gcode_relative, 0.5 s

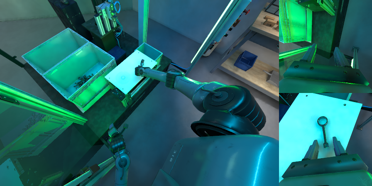R 558 -603 20, 29 -58 -76, -89 -45 0, 48. L 386 -12 103, 52 -21 -83, -82 15 -56, 59. Base. Camera 194 -50 895, 24 -34 -91, -82 -57 0

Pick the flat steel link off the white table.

T1 G91 G1 X0.0 Y0.0 Z0.0 A0.0 B0.0 C0.0 S0.3
